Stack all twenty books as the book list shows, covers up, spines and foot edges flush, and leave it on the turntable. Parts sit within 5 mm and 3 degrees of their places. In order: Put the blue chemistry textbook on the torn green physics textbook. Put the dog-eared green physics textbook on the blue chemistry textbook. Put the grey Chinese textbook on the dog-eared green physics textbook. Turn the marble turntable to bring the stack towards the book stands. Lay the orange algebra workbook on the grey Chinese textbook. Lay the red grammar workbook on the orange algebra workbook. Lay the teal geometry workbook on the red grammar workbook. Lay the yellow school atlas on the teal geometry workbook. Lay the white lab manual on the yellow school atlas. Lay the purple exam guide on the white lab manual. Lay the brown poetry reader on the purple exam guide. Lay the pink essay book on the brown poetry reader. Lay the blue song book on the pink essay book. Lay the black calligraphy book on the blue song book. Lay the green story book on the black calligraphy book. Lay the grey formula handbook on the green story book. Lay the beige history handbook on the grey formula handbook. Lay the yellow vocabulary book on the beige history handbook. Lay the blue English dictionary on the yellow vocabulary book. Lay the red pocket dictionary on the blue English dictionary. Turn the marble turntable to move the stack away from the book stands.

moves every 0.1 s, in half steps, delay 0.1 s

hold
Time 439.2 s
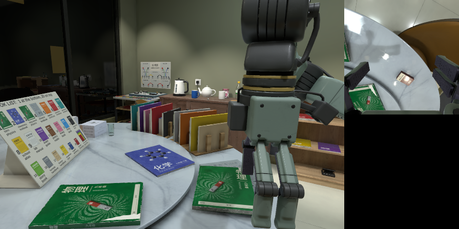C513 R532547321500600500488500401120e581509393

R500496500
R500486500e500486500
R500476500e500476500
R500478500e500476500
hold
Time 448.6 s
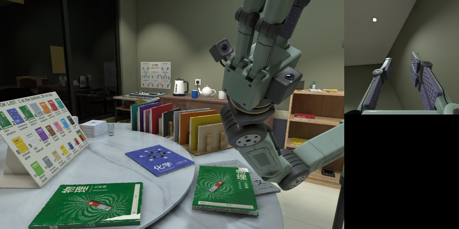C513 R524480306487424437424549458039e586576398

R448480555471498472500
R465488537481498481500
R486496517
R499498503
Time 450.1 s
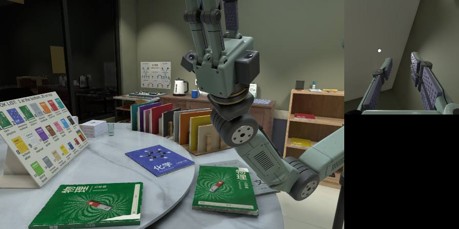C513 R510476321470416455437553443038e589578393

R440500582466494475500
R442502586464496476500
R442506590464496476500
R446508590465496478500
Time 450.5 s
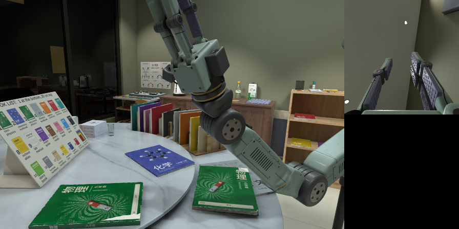C513 R498476339457414473448548429038e591580388

R447514595464496479500
R447520596463496481500
R450524597463496481500
R453526603461496482500
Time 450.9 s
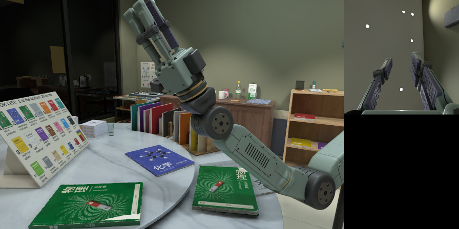C513 R487479358445417493457535417039e593580384

R459530601460496485500
R459534601458498486500
R461538601459498488500e502488483
R465540600459498488500e501488486
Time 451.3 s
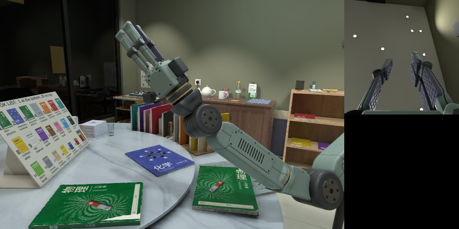C513 R478485379437424513462515409038e595578380

R470544600460500490500e501486486
R474548596459500492500e503482480
R476554595458500493500e503482480
R479556591458500493500
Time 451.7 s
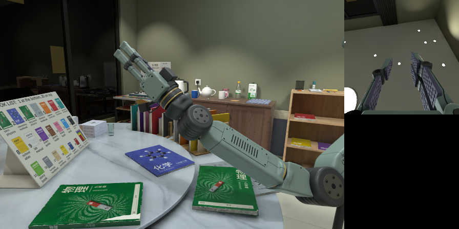C513 R472496401432436535463489408038e595575377

R482558589458502493500
R484560584460502494500
R489564581459504495500
R491568575459504495500
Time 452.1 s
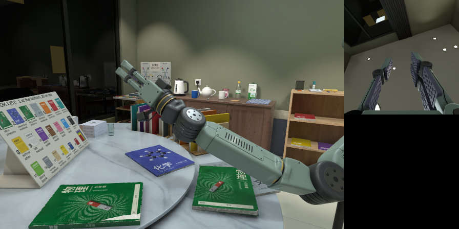C513 R468507417430449550462467413039e595572374

R494568569458506498500
R496570568458506498500
R497572563458506498500
R501572556458506498500
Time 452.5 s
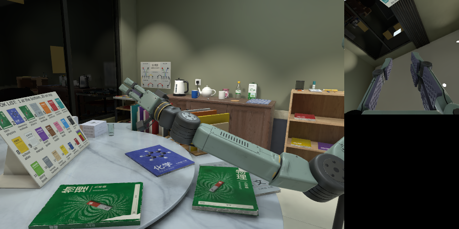C513 R467523433432470566458442430039e594566372

R502572549461506499500
R505570543461508499500
R506572540459508499500
R506570533457508500500
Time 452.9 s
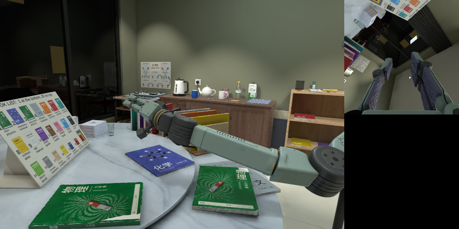C513 R468536442434488574455427449039e593562371

R508568527460508501500
R509566520462508500500
R509564513462510500500
R509562509459510499500
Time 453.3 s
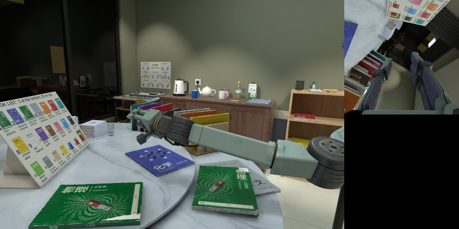C513 R469551447439509578454415474039e592556370

R509560504460510501500
R510556501458512502500
R511552494460512501500
R509544488460512501500
